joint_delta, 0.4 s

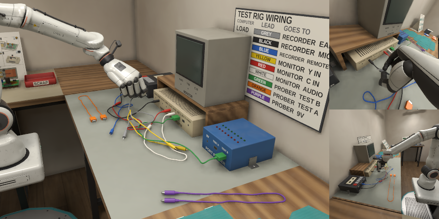R joints -13 -3 119 -64 57 97, 608 5 69, 30 10 -95, 41 -91 4, 0, tips 24 53 154, 27 78 156, 9 64 89, -15 61 79, -31 59 72. Torso joints 355. Base. Camera 223 -1093 519, 39 83 -40, 90 -43 0

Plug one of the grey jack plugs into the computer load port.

R421660351403754587500t504524486i504478486m500500500r500501500l501499500 B500500500
